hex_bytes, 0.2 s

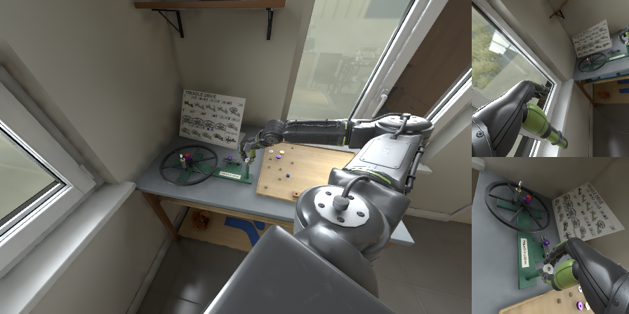R 51 480 516, 0 100 2, -63 -1 78, 15, tips 14 29 125, 24 58 125, 6 61 125, -10 43 56, -22 41 51. L -319 118 -160, -10 97 24, 35 26 -90, 96, tips 15 12 123, 21 -106 124, 4 -106 125, -13 -107 122, -28 -104 102. Base. Head -48 42. Camera 618, 0 67 74, 100 0 0

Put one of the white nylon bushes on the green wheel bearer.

7F97F280B800800800FEF800800800800800800800800800800800800800800800800800800800800800000800800800800800800800800800800800800800800800800800800800800
